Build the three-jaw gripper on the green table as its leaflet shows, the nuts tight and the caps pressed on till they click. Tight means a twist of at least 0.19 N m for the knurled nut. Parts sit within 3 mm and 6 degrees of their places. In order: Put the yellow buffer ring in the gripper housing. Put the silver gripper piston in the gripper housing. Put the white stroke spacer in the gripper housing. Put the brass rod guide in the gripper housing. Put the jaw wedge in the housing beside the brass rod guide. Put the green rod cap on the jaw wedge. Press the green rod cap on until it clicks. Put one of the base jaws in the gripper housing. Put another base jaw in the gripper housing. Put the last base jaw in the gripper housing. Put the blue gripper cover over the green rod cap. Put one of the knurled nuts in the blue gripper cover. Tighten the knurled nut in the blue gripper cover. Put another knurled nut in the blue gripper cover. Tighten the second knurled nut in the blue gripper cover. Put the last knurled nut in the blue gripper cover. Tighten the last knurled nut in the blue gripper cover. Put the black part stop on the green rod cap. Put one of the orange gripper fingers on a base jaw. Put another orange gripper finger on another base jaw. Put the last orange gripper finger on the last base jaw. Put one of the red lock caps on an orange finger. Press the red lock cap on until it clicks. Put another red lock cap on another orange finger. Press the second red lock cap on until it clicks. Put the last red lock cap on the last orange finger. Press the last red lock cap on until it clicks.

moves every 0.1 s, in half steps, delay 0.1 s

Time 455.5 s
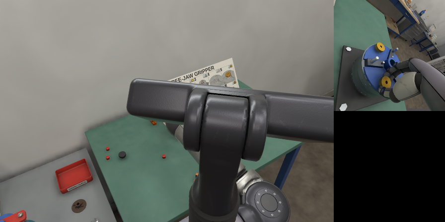C540 R535694430500600501588501453019t512525604i520556605m505557605r492534551e512621372

R500496494497602500500m500493498r500500498
R500496494497556500500i498491498r500501498
R500496494
Rt502512496i499493498m500495498
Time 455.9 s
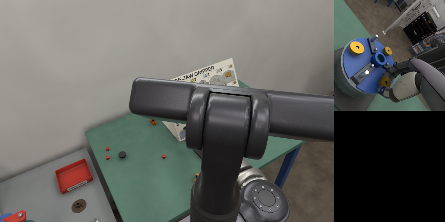C540 R535693430500600500551499414019t513525604i520556605m505556605r492534548e524629378

Rt501511497i499494498m500497499r500501499
Rt501513497i499493498m500496499
Rt500507498i499497499m500498499
R500496497502498501500t500501500i500500501m500499500r500499501
R500496497502494501500t500499500i500502500m500501500
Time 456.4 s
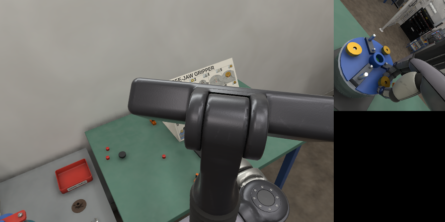C540 R535693429500600499550499413020t513523604i520556605m506556605r492535547e524629378

R500496497502490501500t500498500i500503500m500503500
R500498497500464500500t500498500
R498500499501422498500
R497498497501382498500t500499500i500501500
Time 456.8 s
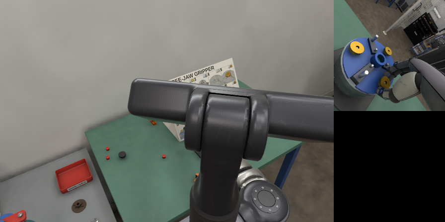C540 R536694430499600500565500424025t513521604i520559605m506559605r492534548e519626376

R495496496501360498500t500498500r500500503
R497494495501350498500
R501494496500348497500t500499500
R501494496500348497500
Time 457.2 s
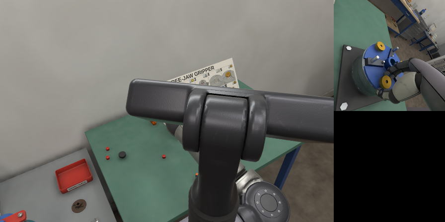C540 R535694430499600500600501494027t513520604i520559605m505559605r492534551e504613364

R500496494500348497500
R500498497501372498500t499505500i500495500r500499504
R498500499500416500500m500502500
R497498497500462500500t500505500i500494500
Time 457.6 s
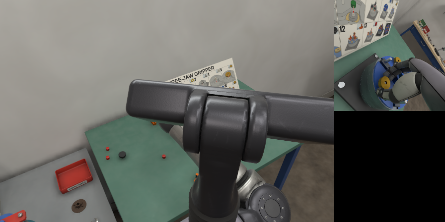C540 R535693429500600500578500563023t513522605i520556606m505559605r492533554e503601358

R495498496500494500500t500499500i500494500
R497498497500524500500t501510497i499494498m500495499e496510502
R498498499502558501500t502520493i498489496m500490497r500500498
R498498499502566501500t503528488i497485494m500487495
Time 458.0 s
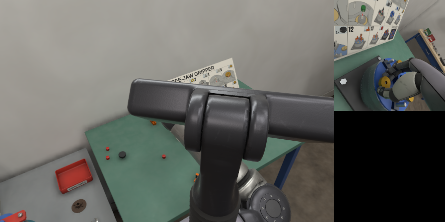C540 R535693429500600500582500557019t513525604i521555605m505557604r492533555e503602358

R498498499501548498500r500500497
R500496497t504520493i498488496m500492497
R500496497500508500500t504518494i498489497m499492498r500500498
Rr500500498
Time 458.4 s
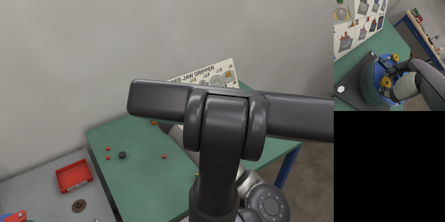C540 R535693429500600500592500539018t511525604i521554605m505557604r492533552e502606359

Rt505519493r500500498
R501498496500502500500t506522492i497488496m500490497r500500498
R501498496500518500500t506524490i497486495m500489496r500501498
R500498497500534500500t506527488i497485494m500488495
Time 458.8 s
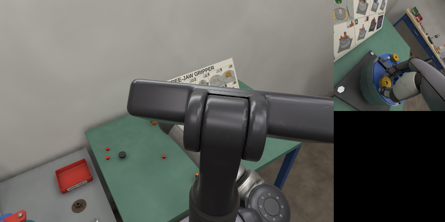C540 R535693429500600500593500537017t512525604i521554606m505557605r492534549e502606359

R500498497500548500500r500501499
R500496497500554500500t504520493i498489496m500492497r500501499
R501498496500556500500t505519493
R501498496500556500500t507522492i497488496m500491496r500501499
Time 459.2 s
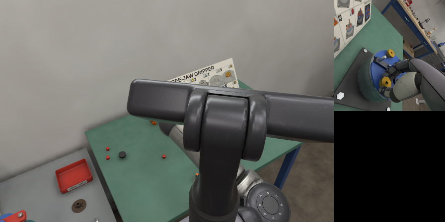C540 R535693430500600500600500509017t510526604i521553605m505557605r492535548e503610362

R500498494500556500500t508524490i497487495m499489495
R500496494500554500500t509527489i497486495m499487495
R500496494500546500500t508527488i497486495
R500496494500534500500
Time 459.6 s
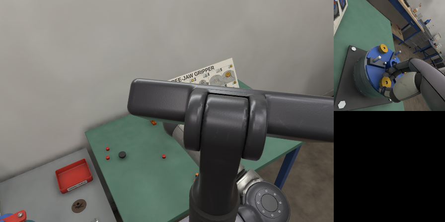C540 R535693430500600500598500479017t510526604i522553605m505557604r492536547e506615366

R500496494500524500500t509527488
R500496494500520500500
R500496494500520500500
R498496496500496500500
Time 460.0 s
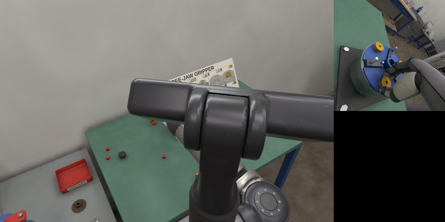C540 R535693430500600500594500466017t510526604i522553605m505557605r492536547e508617368

hold
hold
Rt510527488i496485494
hold
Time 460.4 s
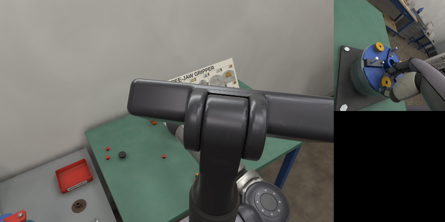C540 R535693430500600500596500471017t511526604i521554605m505557605r492536547e507617368

R500496494500504500500
R500496494502514501500
R501496496502524501500
R501496496502532501500
R501496496500534500500
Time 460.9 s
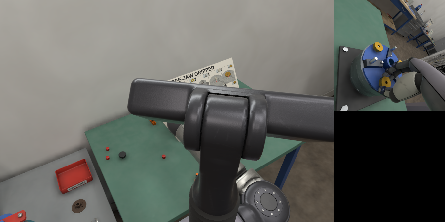C540 R535693430500600500593500463017t511526604i521554605m505557604r492536547e509618369

R500496494500526500500t511527488
hold
hold
Rt504525489i497487496m500487494
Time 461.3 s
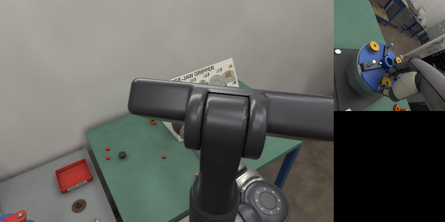C540 R536693430500600500587500451011t521530603i520551604m505556604r492536547e511620371

Rt494520491i498488496m500488495
Rt495508496i498489496m500490496
R491496495500494500500t494505498i499492497m500492497
R497496497500486500500t493492504i499500500m500499500r500499504
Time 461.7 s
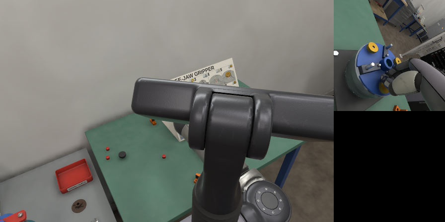C540 R537694430500600500587500450000t524544598i519548604m505552603r492536547e511620371

R497496497502474501500t492479506i500509501m500506501r500500506
R494496498502460501500t491475507i501512501m500508502r500500506
R490498497502446501500t489472506i501510501r500499505
R487500494500432500500t487470505i501508501
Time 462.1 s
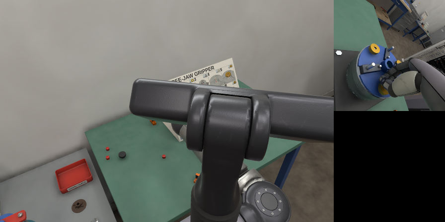C540 R538693430500600501593500463005t524538600i519553604m505558605r492535553e508617368

R484502494500420500500t485468505i501508501
R484502494499412502500t481466504i501507501
R493502496498416499500t485484500i500501500m501502500
R495496496500428500500t499505500i500499500m501503500e492454472
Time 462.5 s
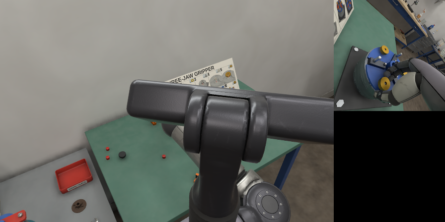C540 R535693429499600500600501506041t509506604i520561605m505558605r492534555e502610362

R497496497500448500500t504513501
Rt506513500
R500500500500486500500m501503501
R498500499
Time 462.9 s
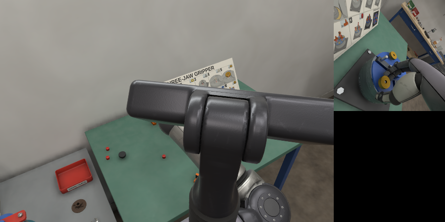C540 R535693429500600500594500533030t511517605i520560605m506560605r492534555e502606359

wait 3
Rm499500500
R501498498
Rm499499500
hold
hold
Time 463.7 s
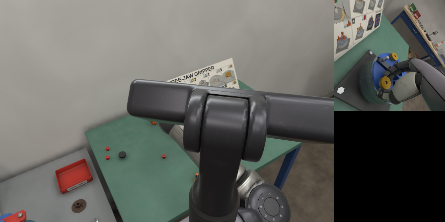C540 R535693429500600500594500535028t512519604i520560605m505560606r492534555e502606359

hold
R501500496502498501500
R500500494502494501500t500503500i500496500m500495500
R500500494500492500500t500504500i500495500m500495500
R500500497500494500500t500504500i500495500m500499500
R498498499500500500500t500504500i500499500
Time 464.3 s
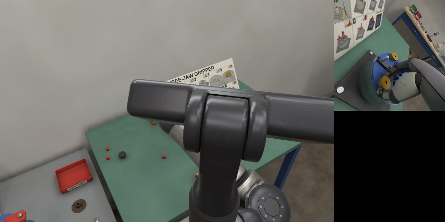C540 R535693429500600500593500537023t512522604i520557606m505557606r492534555e502605359

R497498497500510500500t500504500
R497498497500526500500t501509498i499494498m500493498r500500499
R498498499500540500500t502518493i498487496m499487495r500500497e506518515
R498498499500550500500t504526489i497483494m499483493
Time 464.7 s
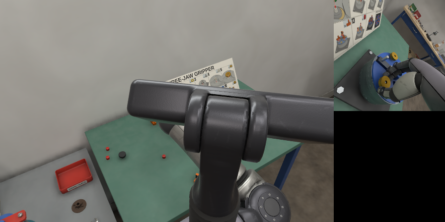C540 R535693429500600500595500530019t512525604i520556605m505557606r492534555e502607360

R500498497501554498500
R500498497501554498500i498485495r500500498
R500498494500552500500i498486495r500500498
R500498494500538500500t509525489r500500498
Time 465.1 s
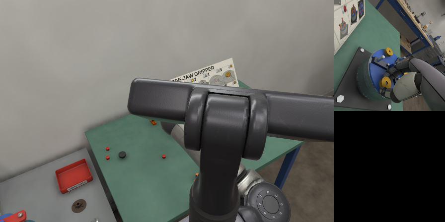C540 R535694430500600500600500501017t507525604i521553605m505556605r492534552e504611364

hold
Rt512525489i497488496r500500498
hold
Rt514526489r500501498
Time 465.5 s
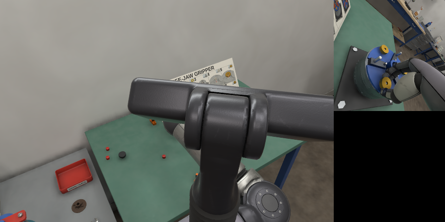C540 R535694430501600500599500489016t506526603i521553605m505556605r492534550e505613365

hold
R498496493500508500500
R498496493500518500500t514526489r500501499
R498496493500522500500
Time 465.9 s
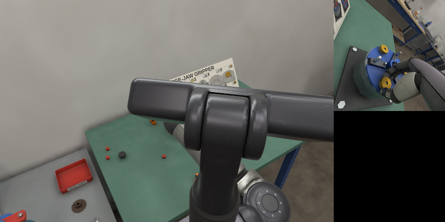C540 R535694430501600501599500487017t507525603i521553605m505556605r492535548e505613365

hold
R498496499502508501500t514526489i497485495
hold
Ri496484494m500488495
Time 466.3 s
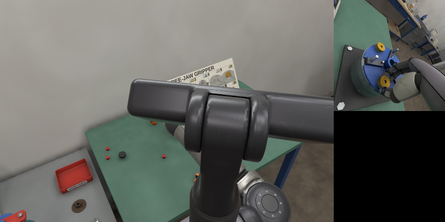C540 R535694429500600500598500479016t510525603i521555605m505554605r492536547e506614366

hold
R499498502500502500500
R499496502500510500500
R499496502500518500500t514526488
R499496502502524501500
